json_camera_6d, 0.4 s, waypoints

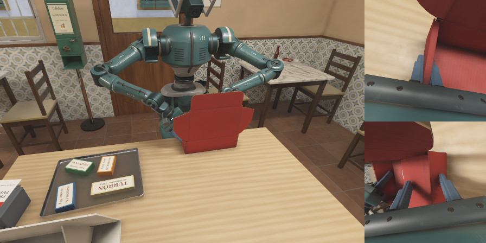R 15 60 921, 61 71 34, -77 64 4, 56. L 239 69 987, 11 99 -4, -98 10 -18, 9. Base. Camera 1474, 1 -84 -54
{"right": {"position": [0.015, 0.060, 0.921], "rotation": [0.192, 0.283, -0.940, -0.766, 0.642, 0.036], "gripper": 0.056}, "left": {"position": [0.239, 0.069, 0.987], "rotation": [0.173, -0.060, -0.983, -0.978, 0.105, -0.179], "gripper": 0.009}, "base": [0.000, 0.000, 0.000]}

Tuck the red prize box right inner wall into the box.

{"right": {"position": [0.011, 0.072, 0.930], "rotation": [0.183, 0.159, -0.970, -0.893, 0.440, -0.096], "gripper": 0.035}, "left": {"position": [0.239, 0.070, 0.988], "rotation": [0.163, -0.071, -0.984, -0.980, 0.100, -0.170], "gripper": 0.000}, "base": [0.000, 0.000, 0.000]}
